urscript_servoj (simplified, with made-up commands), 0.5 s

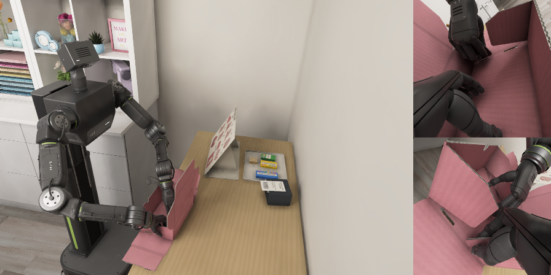R joints 31 45 -39 78 86 -57 -89, 545 -256 23, 35 -2 -94, 4 100 -1, 0, tips 14 30 103, 18 40 105, 4 41 104, -10 42 101, -23 42 92. L joints 50 3 -75 68 39 -49 10, 523 -131 20, 5 3 -100, -58 82 0, 65, tips 13 -1 105, 17 -76 105, 3 -81 105, -10 -80 102, -23 -79 90. Torso joints 770. Base. Camera 945 -1016 979, -24 83 -50, 96 29 3
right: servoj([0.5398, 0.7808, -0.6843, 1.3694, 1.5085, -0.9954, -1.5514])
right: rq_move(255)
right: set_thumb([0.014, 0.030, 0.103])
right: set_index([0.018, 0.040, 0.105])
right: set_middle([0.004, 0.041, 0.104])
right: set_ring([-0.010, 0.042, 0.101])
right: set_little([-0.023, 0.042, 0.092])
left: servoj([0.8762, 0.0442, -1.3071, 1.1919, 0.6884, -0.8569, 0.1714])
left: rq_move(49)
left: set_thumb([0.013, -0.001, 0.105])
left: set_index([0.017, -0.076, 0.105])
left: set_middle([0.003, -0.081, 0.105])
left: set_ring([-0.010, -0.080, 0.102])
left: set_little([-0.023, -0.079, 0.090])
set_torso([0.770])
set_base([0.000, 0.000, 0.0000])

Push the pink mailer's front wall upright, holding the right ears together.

right: servoj([0.5333, 0.7786, -0.6828, 1.3598, 1.5145, -0.9927, -1.5521])
right: rq_move(253)
right: set_thumb([0.025, 0.061, 0.087])
right: set_index([0.015, 0.019, 0.094])
right: set_middle([0.004, 0.038, 0.102])
right: set_ring([-0.009, 0.039, 0.101])
right: set_little([-0.023, 0.040, 0.092])
left: servoj([0.7651, 0.1019, -1.2923, 1.7097, 0.1877, -1.1838, 0.6985])
left: rq_move(106)
left: set_thumb([0.013, -0.014, 0.105])
left: set_index([0.018, -0.068, 0.105])
left: set_middle([0.003, -0.074, 0.105])
left: set_ring([-0.010, -0.072, 0.102])
left: set_little([-0.023, -0.073, 0.092])
set_torso([0.771])
